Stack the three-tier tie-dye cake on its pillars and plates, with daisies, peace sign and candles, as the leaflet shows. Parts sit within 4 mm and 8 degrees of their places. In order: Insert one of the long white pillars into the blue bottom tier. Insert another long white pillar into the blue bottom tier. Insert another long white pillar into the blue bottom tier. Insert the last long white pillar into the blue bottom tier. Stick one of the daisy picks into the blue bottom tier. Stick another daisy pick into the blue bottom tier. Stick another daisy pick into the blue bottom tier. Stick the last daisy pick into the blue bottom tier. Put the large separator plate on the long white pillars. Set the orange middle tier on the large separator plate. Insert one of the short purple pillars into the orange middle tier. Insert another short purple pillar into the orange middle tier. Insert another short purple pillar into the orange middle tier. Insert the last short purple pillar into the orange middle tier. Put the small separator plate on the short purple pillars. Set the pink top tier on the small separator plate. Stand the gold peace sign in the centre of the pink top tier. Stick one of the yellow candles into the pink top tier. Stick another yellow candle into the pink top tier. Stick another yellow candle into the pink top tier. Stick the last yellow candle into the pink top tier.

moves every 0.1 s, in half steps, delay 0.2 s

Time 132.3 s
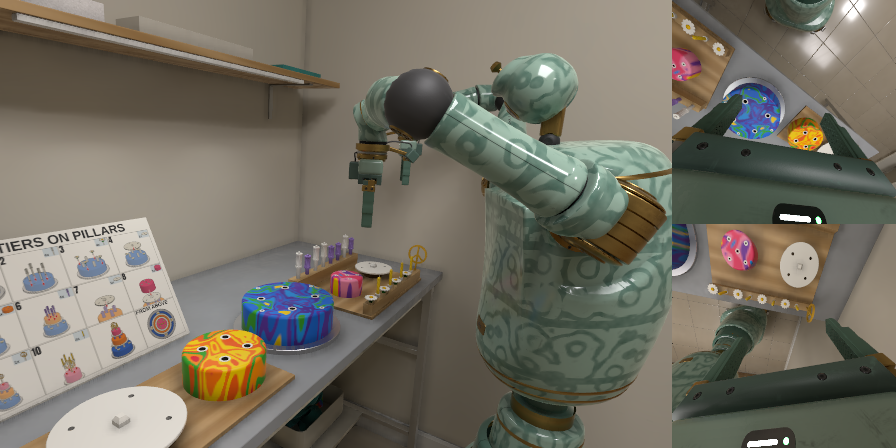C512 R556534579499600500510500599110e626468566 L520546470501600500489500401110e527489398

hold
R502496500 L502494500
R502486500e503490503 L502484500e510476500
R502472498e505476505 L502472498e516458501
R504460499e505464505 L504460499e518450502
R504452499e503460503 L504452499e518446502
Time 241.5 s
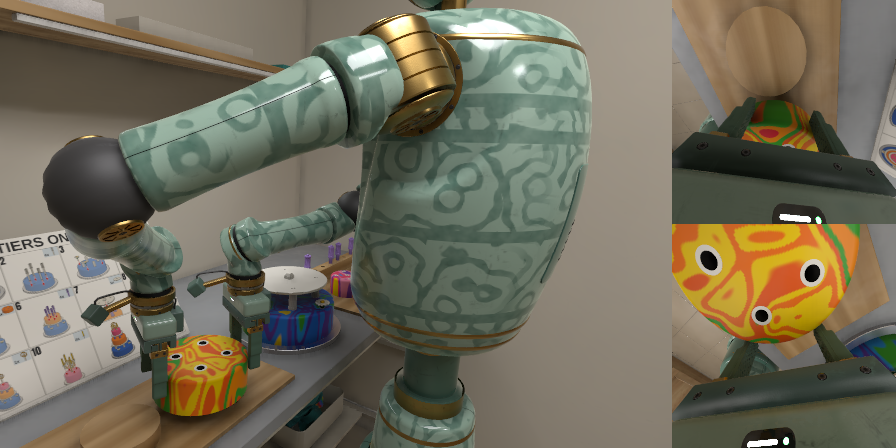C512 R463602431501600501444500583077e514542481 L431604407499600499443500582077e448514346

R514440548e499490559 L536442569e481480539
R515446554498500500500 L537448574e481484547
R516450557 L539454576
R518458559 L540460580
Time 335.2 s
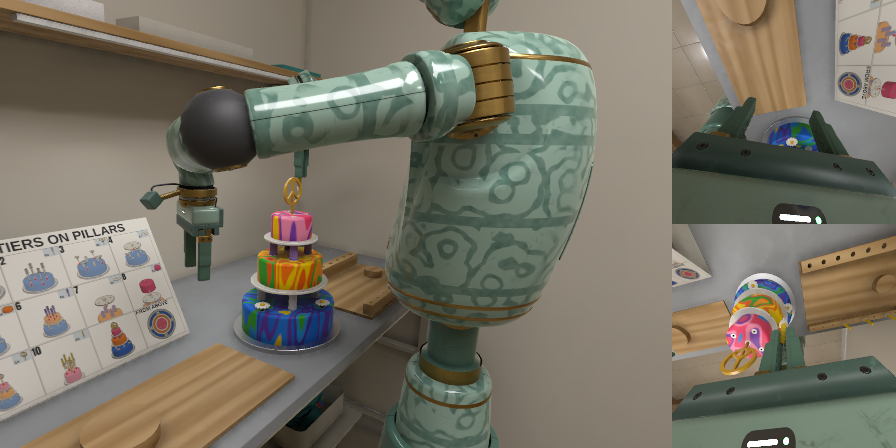C512 R477527522500600500551500586008e527486572 L439569440499600499444500583076e468501374

R474514412
R481522428
R488524452
R495518476
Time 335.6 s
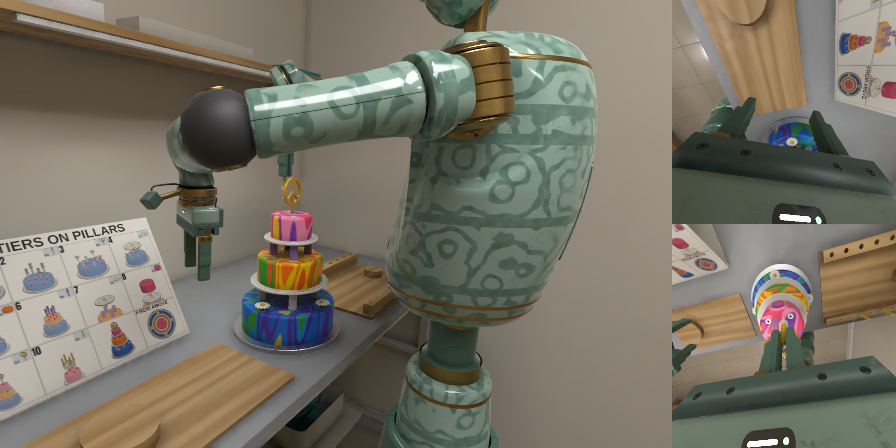C512 R470527503501600501552499586008e513484558 L439569440499600499444500583076e468501374

R500508492
hold
hold
hold
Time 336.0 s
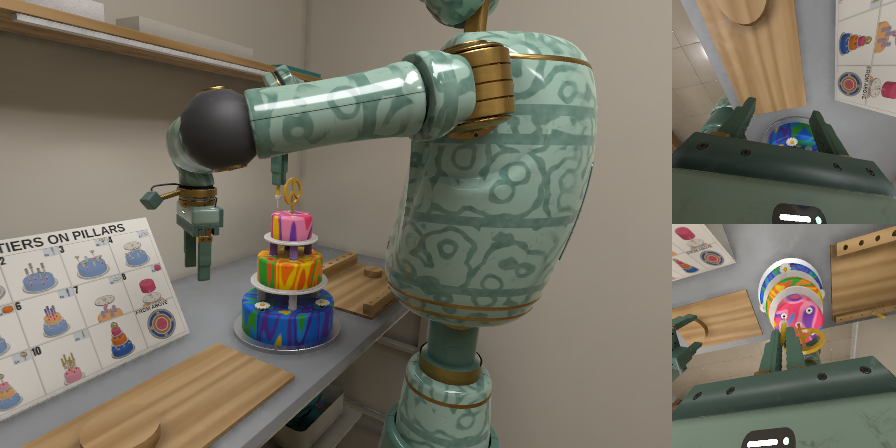C512 R468530496500600500552500586008e509486554 L439569440499600499444500583076e468501374

hold
hold
R502500502
hold
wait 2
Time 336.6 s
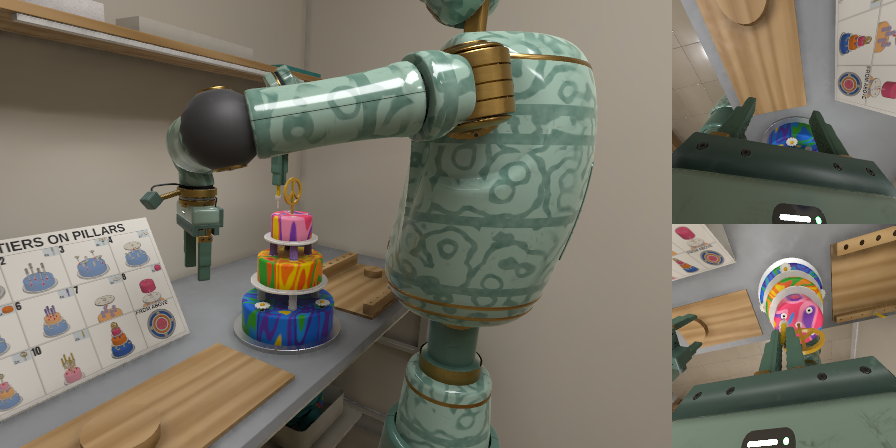C512 R468531496500600500552500586008e509486554 L439569440499600499444500583076e468501374

R502502500
R502506500
R502510498
R502510498
R502508500
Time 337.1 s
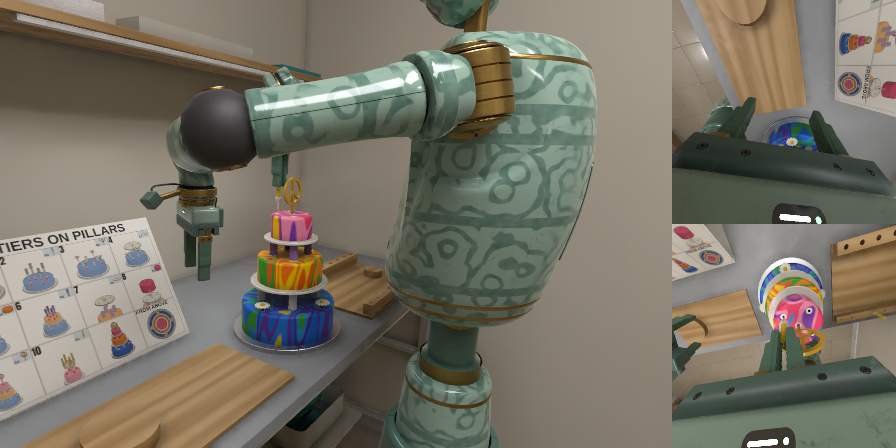C512 R468532496500600500552500586008e509486554 L439569440499600499444500583076e468501374

R500506502
R500504502
R500504500
R500506500
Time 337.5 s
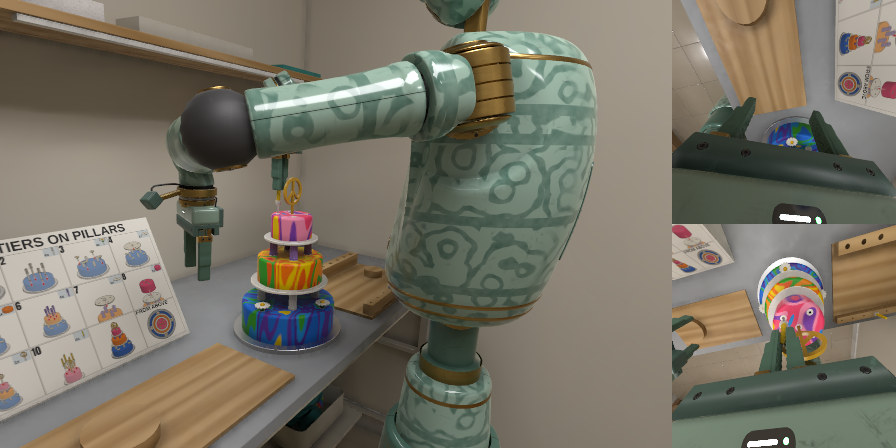C512 R468534496500600500552500586008e509488554 L439569440499600499444500583076e468501374

R502508498
R502510498
R502510498
R502510498
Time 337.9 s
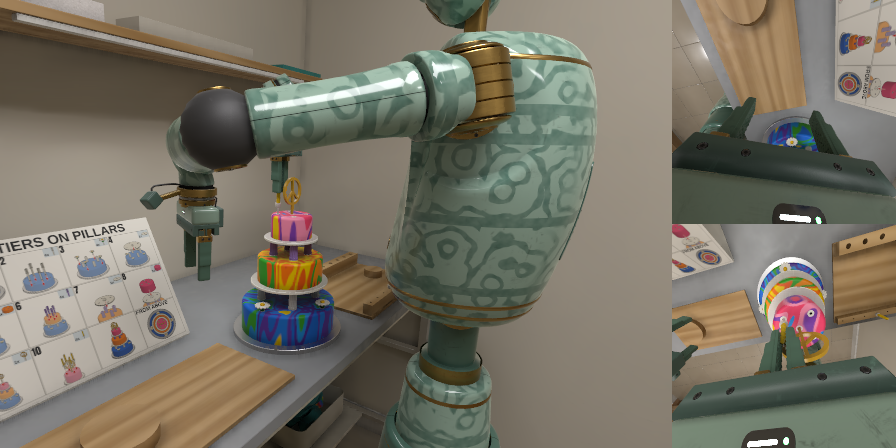C512 R468535496500600500552500586008e509489554 L439569440499600499444500583076e468501374

R502510498
R500510500e502516500
R500510500
hold
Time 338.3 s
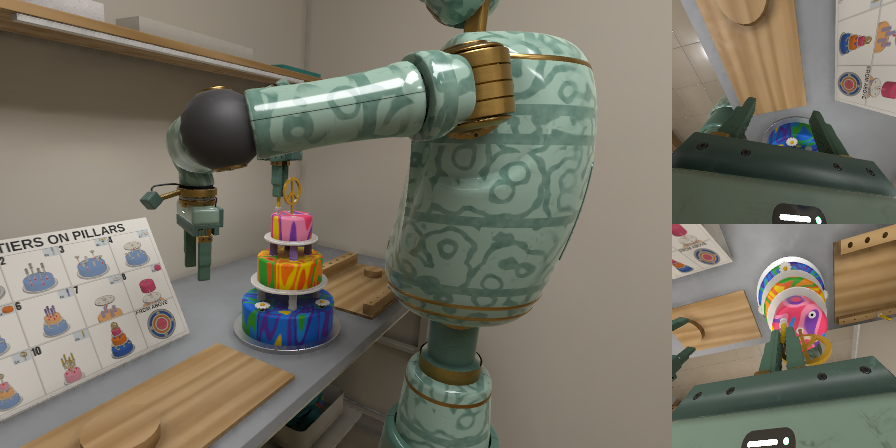C512 R468538496500600500552500586008e510490554 L439569440499600499444500583076e468501374

hold
hold
R502500500500498500516
hold
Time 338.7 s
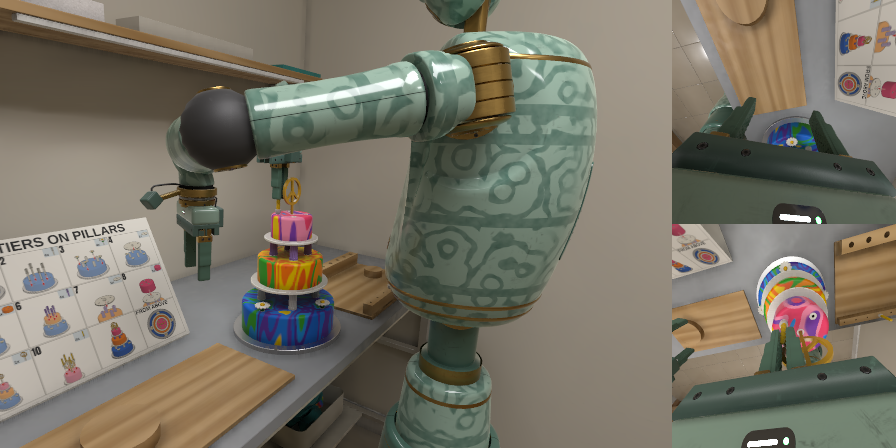C512 R468539496500600500552500586008e510492554 L439569440499600499444500583076e468501374

hold
hold
R500492500
R500482500
R502474498
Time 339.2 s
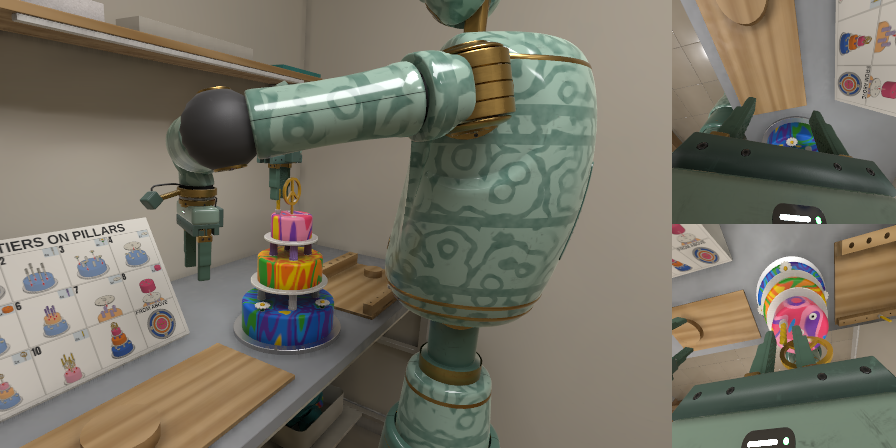C512 R468539496500600500551500586024e510492554 L439569440499600499444500583076e468501374

R502466498
R502454511
R502440529
R506442557e529468537
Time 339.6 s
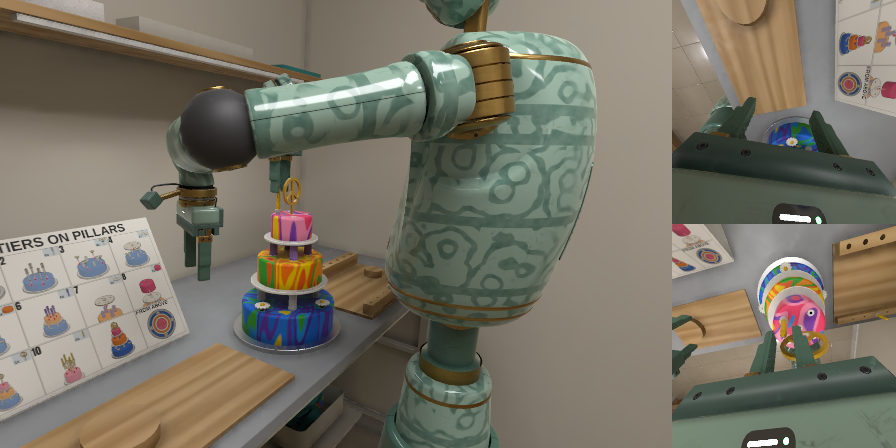C512 R468534496500600500551500586024e509488554 L439569440499600499444500583076e468501374

R511462582e541486548
R516490596e553504557
R524518597e561520558
R533540591e566534555
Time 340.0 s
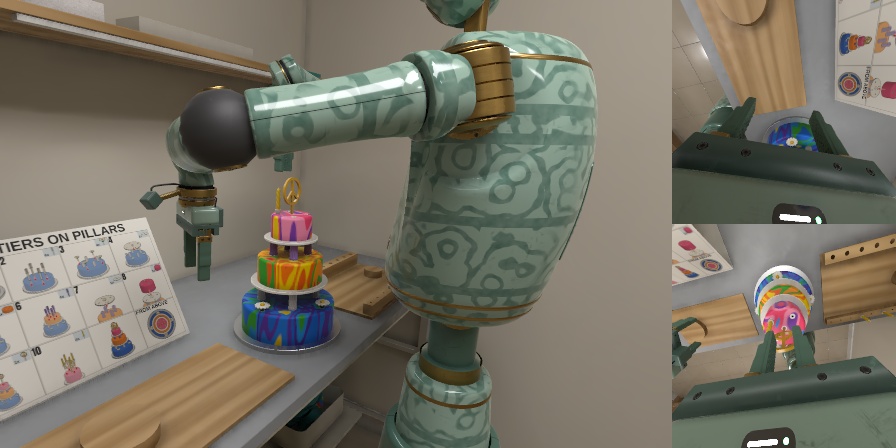C512 R470523507500600500551500586024e515482561 L439569440499600499444500583076e468501374

R539554582
R545562575
R549566566
R555568557
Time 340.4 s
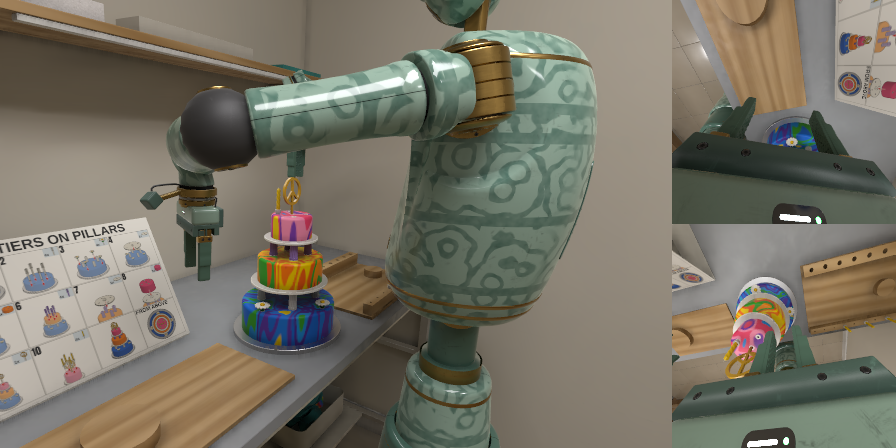C512 R476530527500600500551500586024e530488574 L439569440499600499444500583076e468500374

R561572550
R564572545
R567572539
R571570532
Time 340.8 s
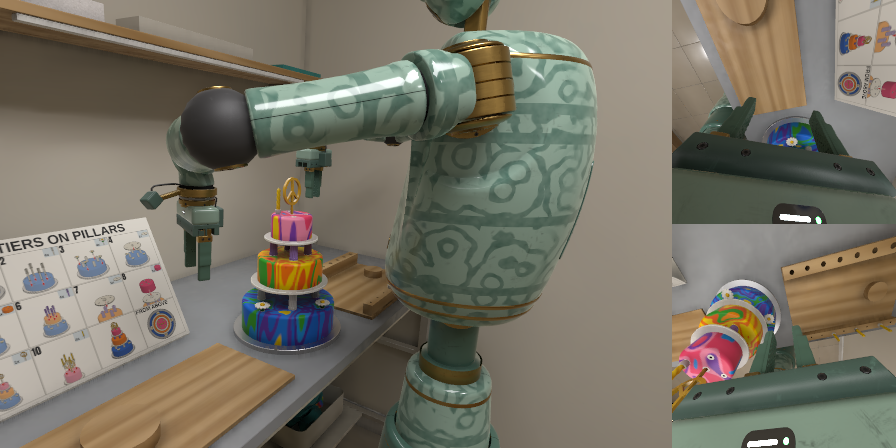C512 R488546540500600500551500586024e547496581 L439569440499600499444500583076e468500374

R576570529
R577568523
R580566518
R583566514498500502500
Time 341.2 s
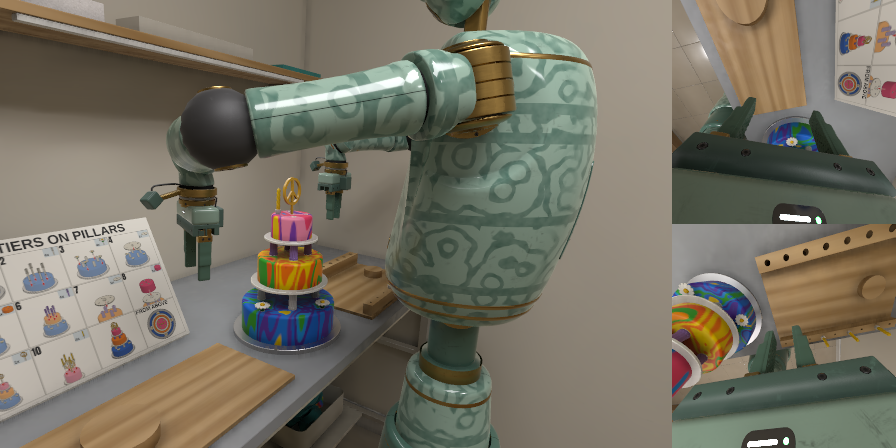C512 R503562548500600500551500586024e564499585 L439569440499600499444500583076e468500374

R586562511
R589560507
R589558503
R588554499
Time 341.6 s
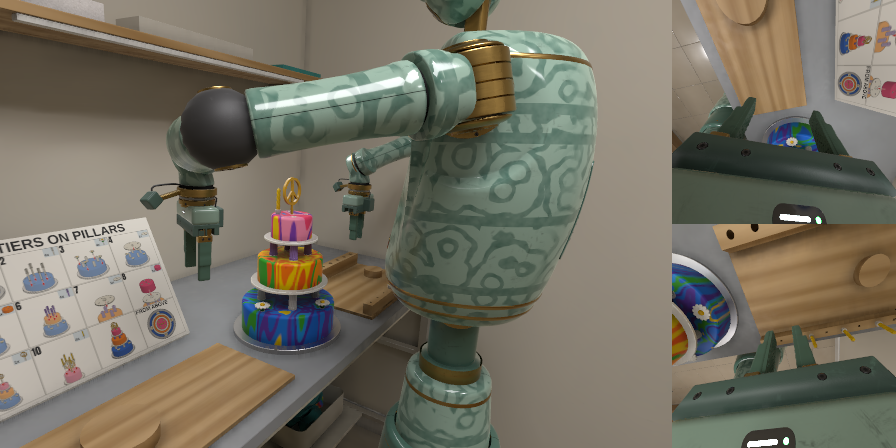C512 R521576552500600500551500586024e579495586 L439569440499600499444500583076e468500374

R585548496
R573540494
R550530495
R529518496
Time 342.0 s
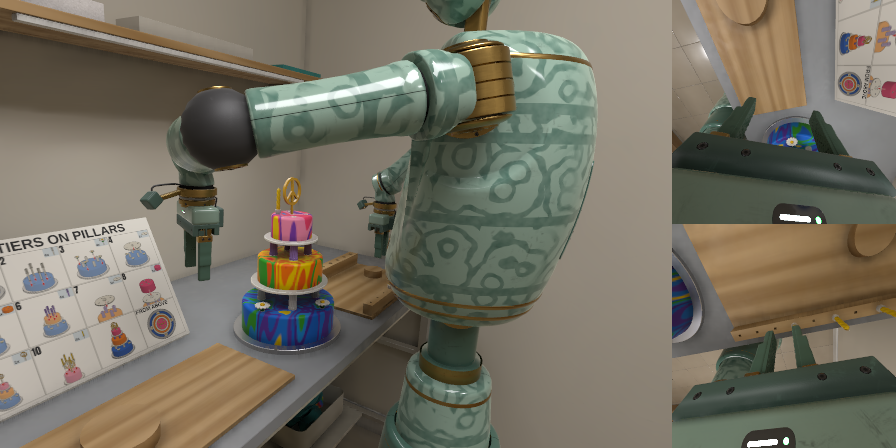C512 R541589552500600500551500586024e588491585 L439569440499600499444500583076e468500374

hold
hold
hold
R500500500
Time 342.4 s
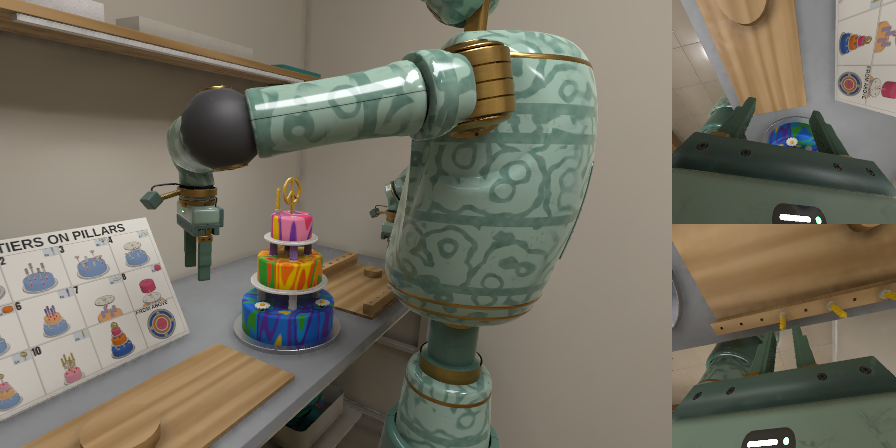C512 R548593551500600500551500586024e589490585 L439569440499600499444500583076e468500374

R500502500
R500510500
R500520500
R500532500
R500538498
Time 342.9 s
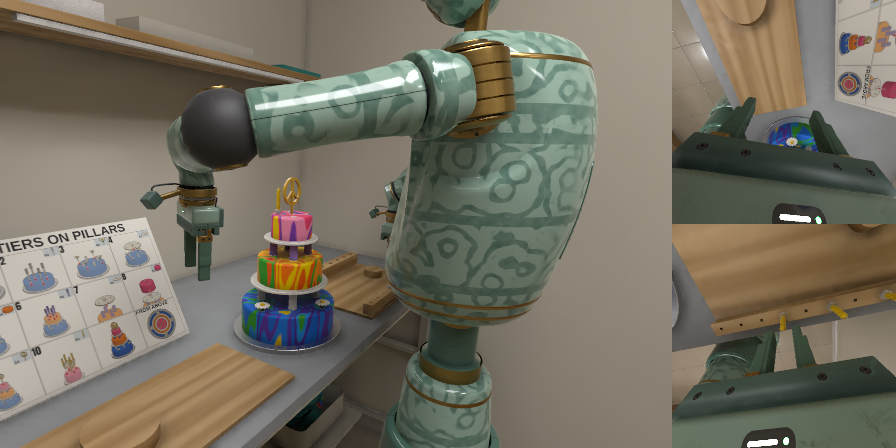C512 R548594551500600500551500586024e589491585 L439569440499600499444500583076e468500374

R500534500
R500524500
hold
R500502498
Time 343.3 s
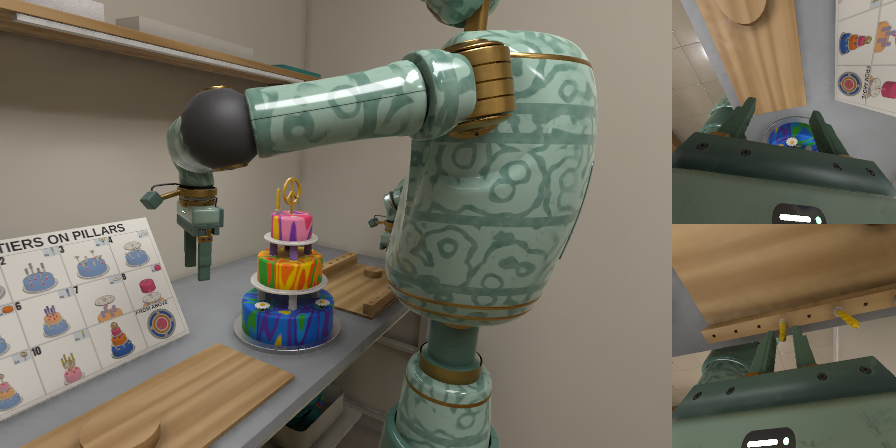C512 R548602551500600500551500586024e587496585 L439569440499600499444500583076e468500374

hold
hold
R500498500500500500476
hold
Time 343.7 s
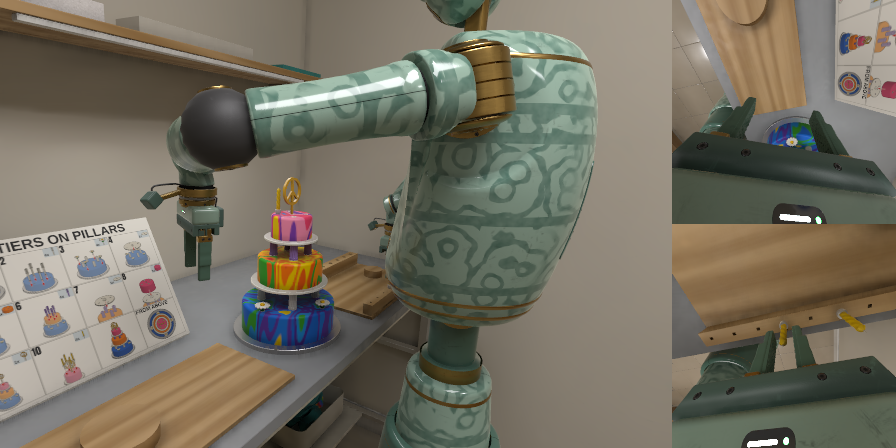C512 R548603551500600500551500586024e586498585 L439569440499600499444500583076e468500374

hold
R502500500
R502498500
R500482500
R500462500
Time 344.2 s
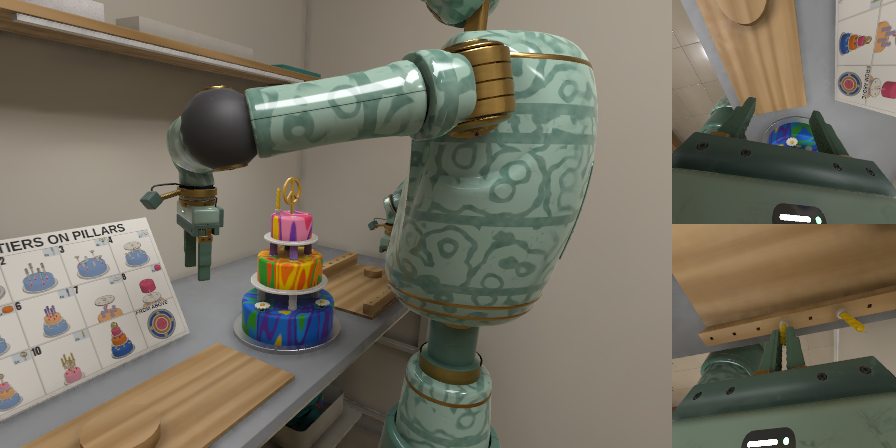C512 R548603551500600500551500586008e586498585 L439569440499600499444500583076e468500374

R500448500
R497438503
R478434516
R457434529
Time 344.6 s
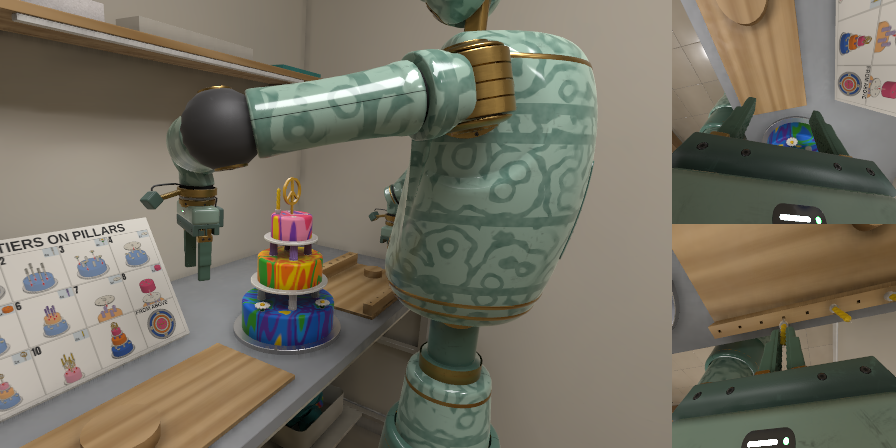C512 R547594552500600500551500586008e588492585 L439569440499600499444500583076e468500374

R437436533
R425436533
R421432526
R421426513
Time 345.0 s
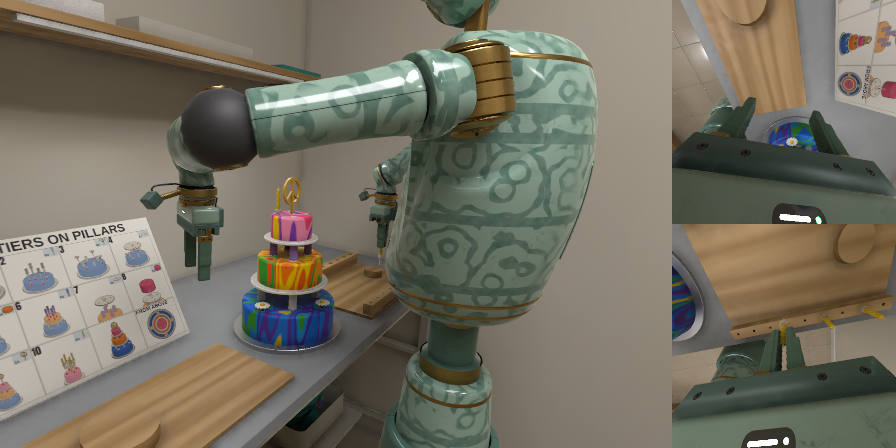C512 R537580557500600500551500586008e591485585 L439569440499600499444500583076e468500374

R424422502
R426420494502500498500
R430420485
R431420477
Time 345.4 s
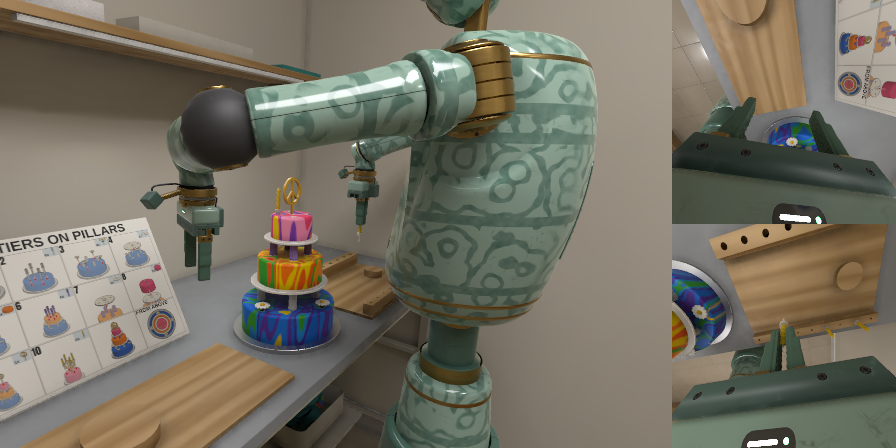C512 R521563559500600500551501586008e586488586 L439569440499600499444500583076e468500374

R433420469
R435420461e418512498
R437422451
R438426445
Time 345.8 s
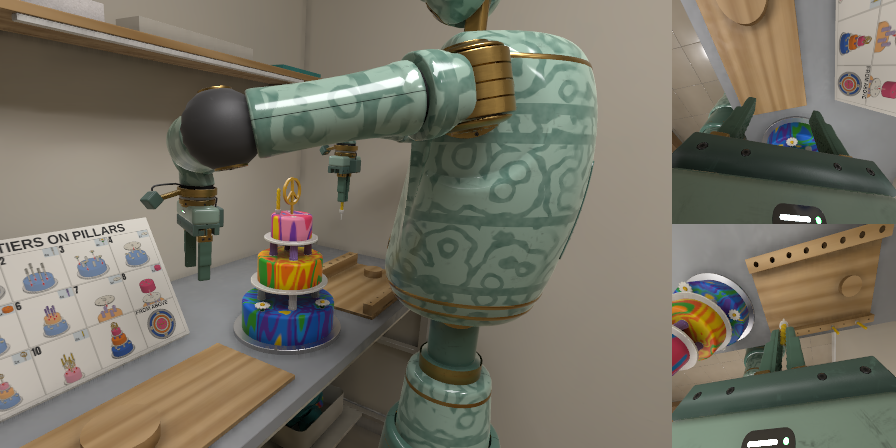C512 R506546554500600500551500586008e572494586 L439569440499600499444500583076e468500374

R442432438500502500500
R444440430
R445450422
R449460417
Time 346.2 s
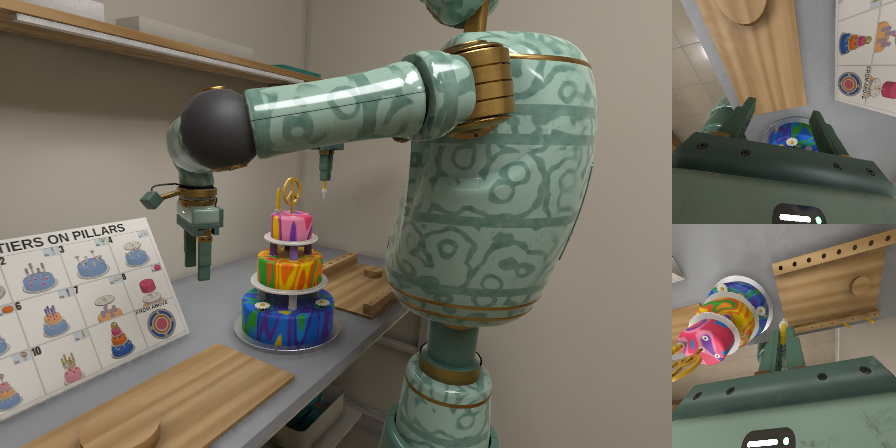C512 R493530541500600500551500586008e552492584 L439569440499600499444500583076e468501374

R450476409e410484452
R453492406e417496447
R459514409e425510442
R467528419e438522445
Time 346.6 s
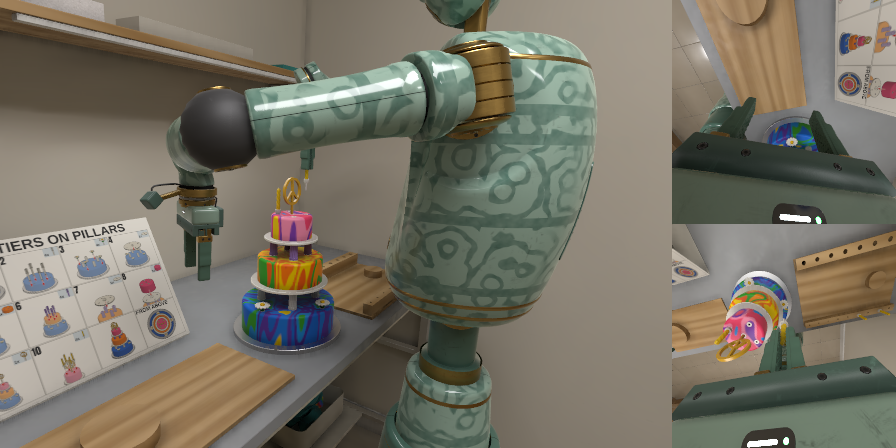C512 R481523523501600500551499586008e531487575 L439569440499600499444500583076e468501374

R478534442
R489530467
R497518485
hold
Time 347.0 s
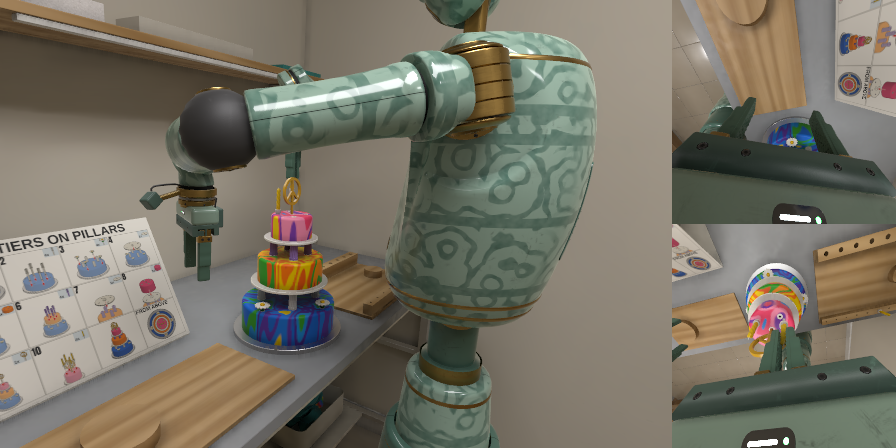C512 R474529508501600500551499586008e517490563 L439569440499600499444500583076e468501374

hold
hold
R502504500
R502508500
R502510498
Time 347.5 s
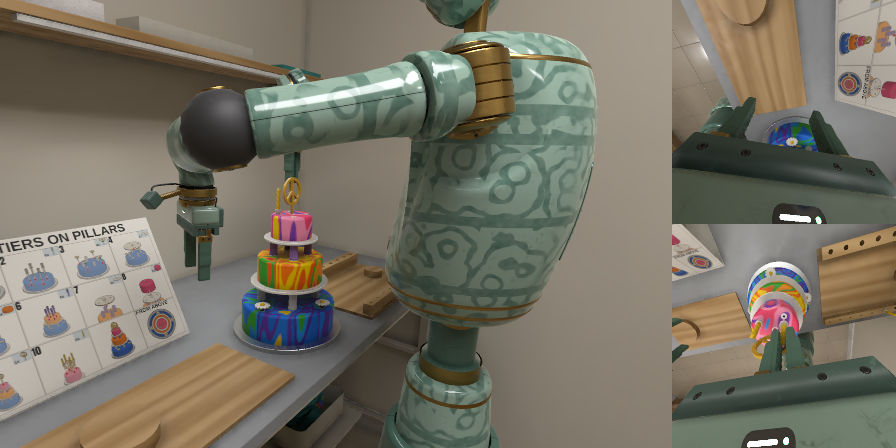C512 R474530506500600500551500586008e517491562 L439569440499600499444500583076e468501374

R502510498
R500510498
R500508500
R500506500
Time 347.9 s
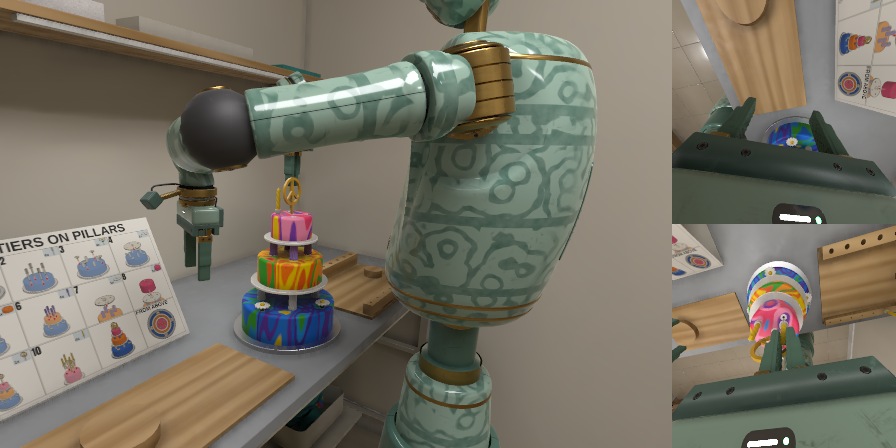C512 R474532506500600500551500586008e517493562 L439569440499600499444500583076e468501374

R500504502
R500504502
R500506500
R502508498
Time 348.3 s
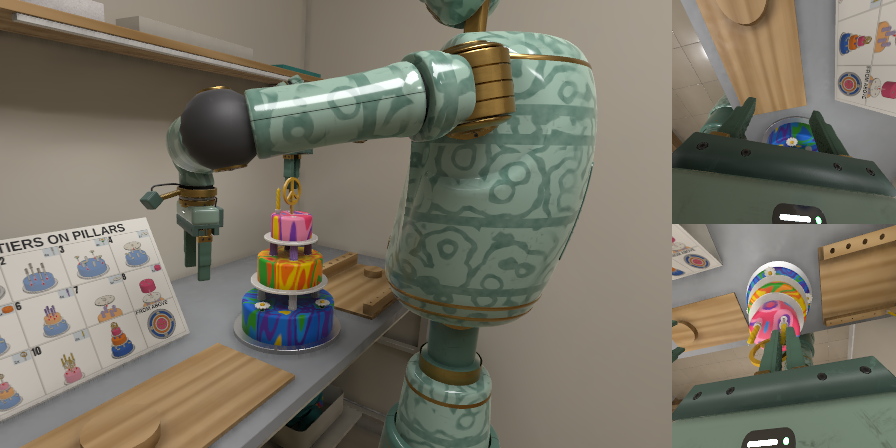C512 R474534506500600500551500586008e517494562 L439569440499600499444500583076e468501374

R502510498
R502510500
R502510500
R500510498
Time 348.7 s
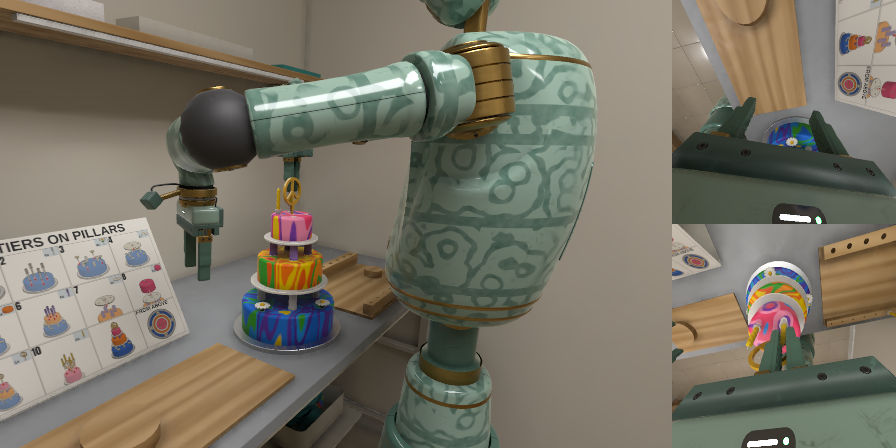C512 R474536506500600500551500586008e517495562 L439569440499600499444500583076e468501374

R500510498
R502510500
hold
hold
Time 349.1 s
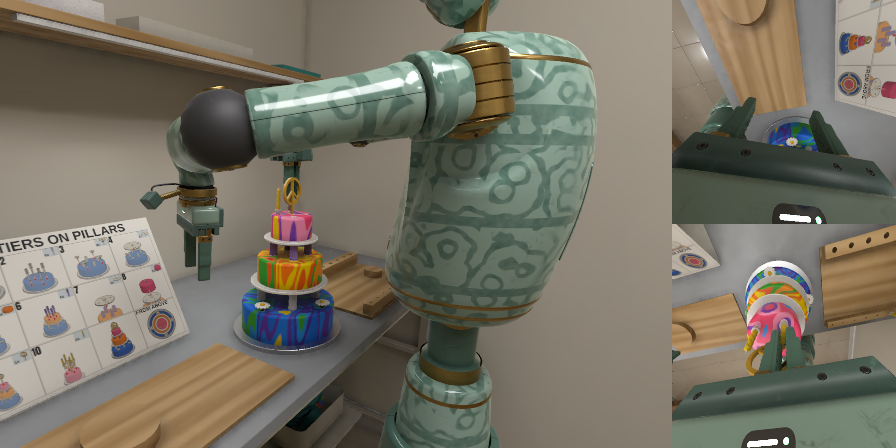C512 R474538506500600500551500586008e517497562 L439569440499600499444500583076e468501374

hold
R500500498500500500516
hold
hold
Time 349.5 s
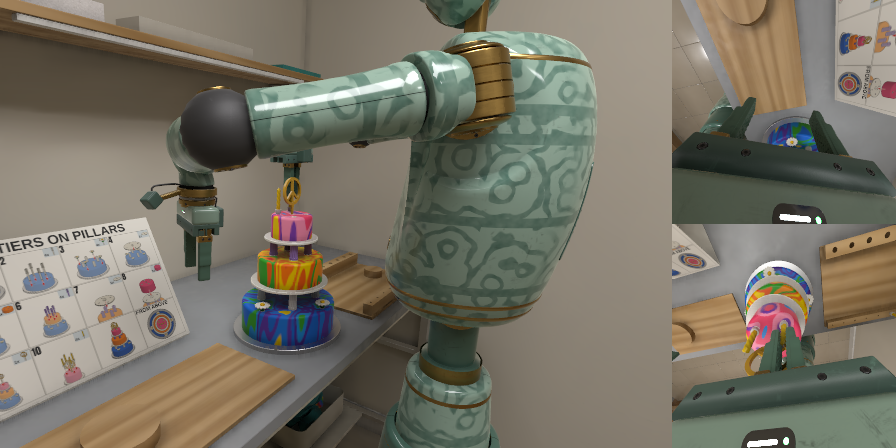C512 R474539506500600500551500586008e518498562 L439569440499600499444500583076e468501374

hold
R500498500
R500488500
R502478500
R502468500
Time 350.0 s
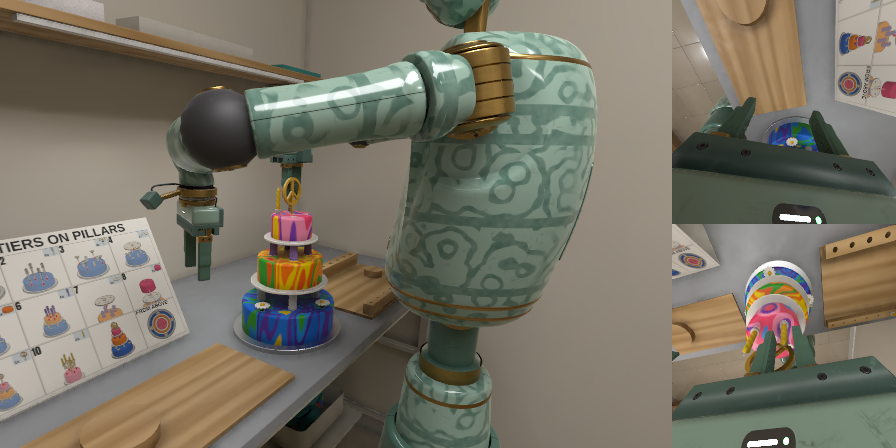C512 R474539506500600500551500586024e517498562 L439569440499600499444500583076e468501374

R501460504e498478502
R502446521
R503438542
R512450568
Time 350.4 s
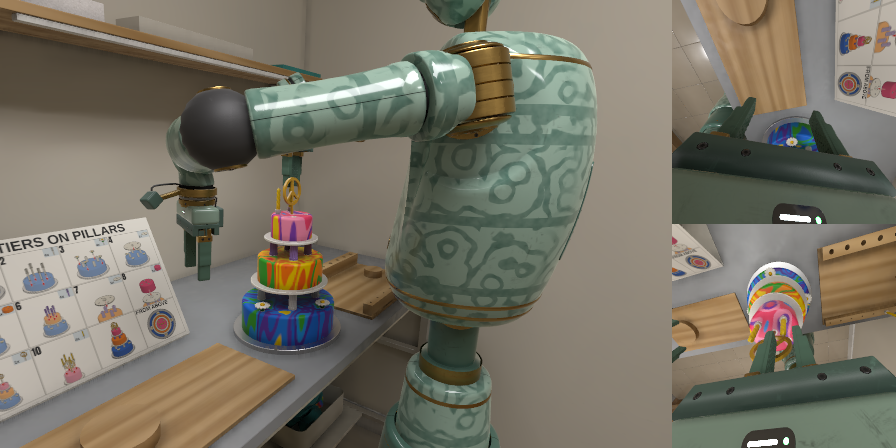C512 R474531507500600500551500586024e517493562 L439569440499600499444500583076e468501374

R521472591
R534498598e570510552
R545522594e579526550
R555540586e590532548
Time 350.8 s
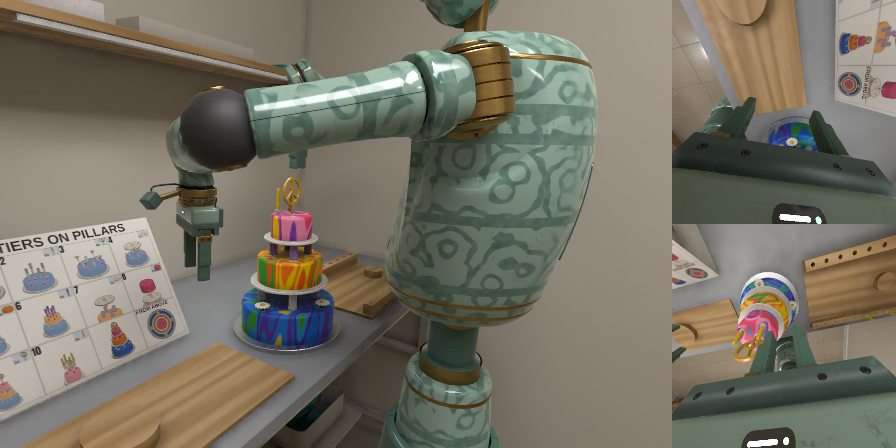C512 R478522523500600499552501586024e525486571 L439569440499600499444500583076e468501374

R561548577e593534541
R565554568e593528533
R567560560
R570564554
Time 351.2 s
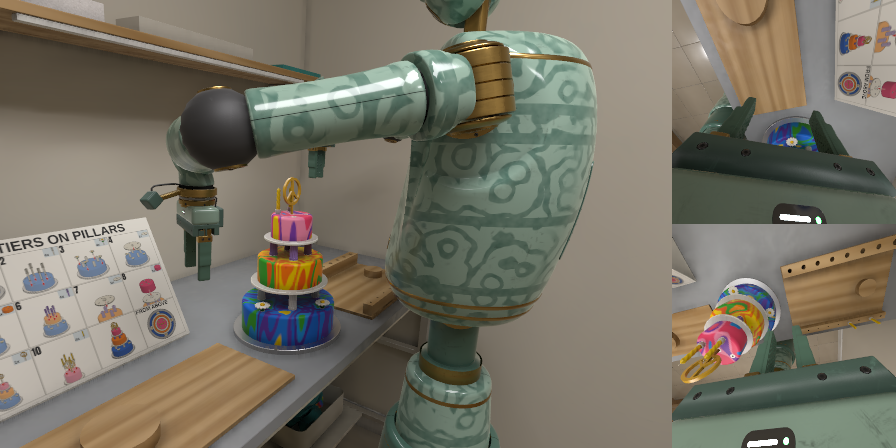C512 R490531541499600499551501586024e545493581 L439569440499600499444500583076e468501374

R571564548
R574564545
R577566541
R578568538
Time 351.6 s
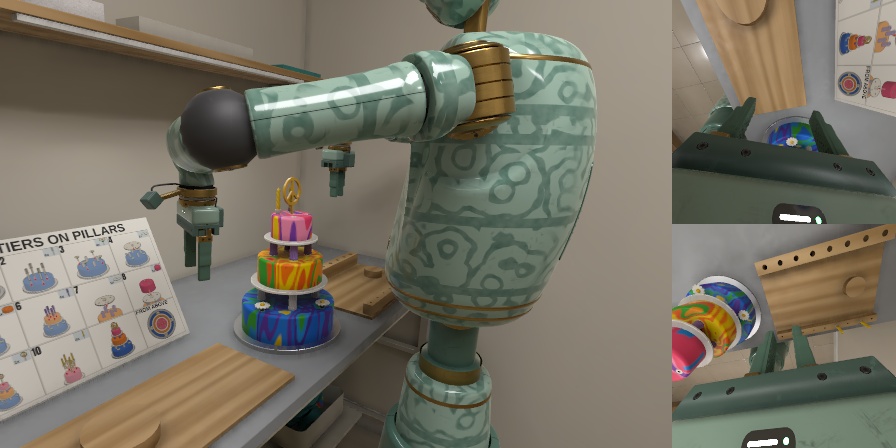C512 R505546553500600500551500586024e566495586 L439569440499600499444500583076e468501374

R579568534
R578566529
R580566528
R580566526
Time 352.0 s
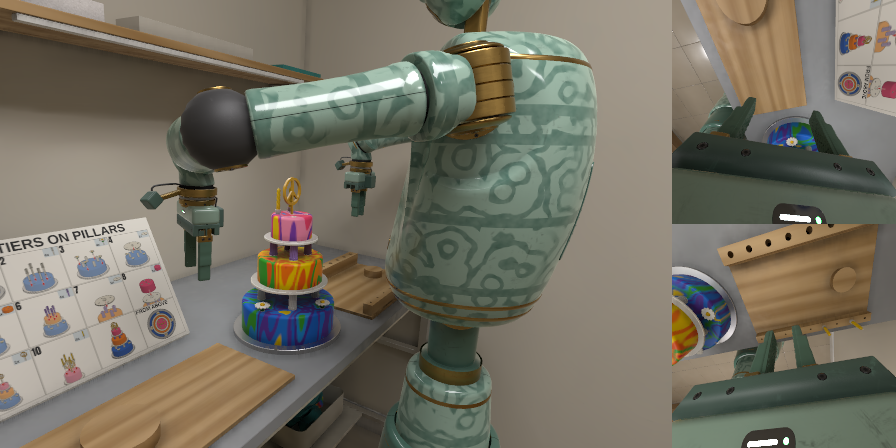C512 R522561561500600500552500586024e585488586 L439569440499600499444500583076e468501374

R581566522498498500500
R582568520
R580568518
R579564513
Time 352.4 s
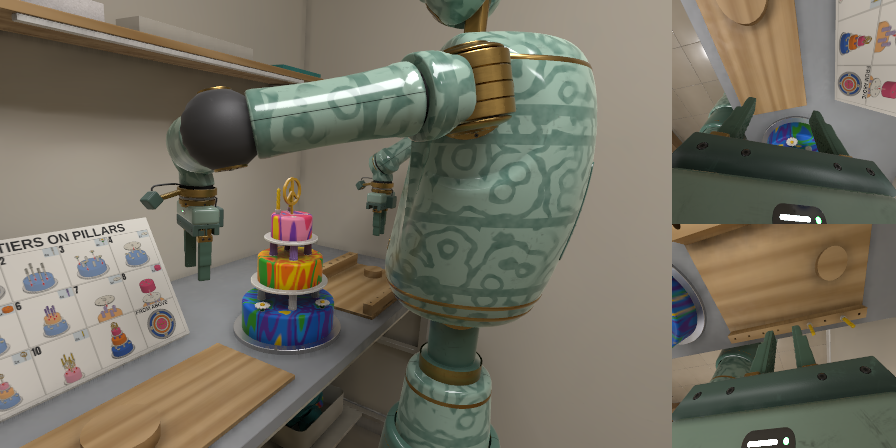C512 R540576567501600500551500586024e594479584 L439569440499600499444500583076e468501374

R573560512
R554548508
R534532503
R516514501
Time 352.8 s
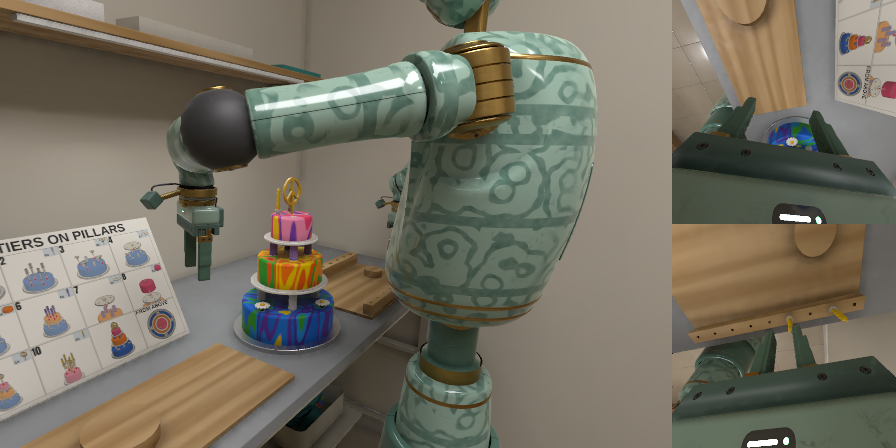C512 R556590570501600500551500586024e596477583 L439569440499600499444500583076e468501374

R504504499
hold
hold
R500508500
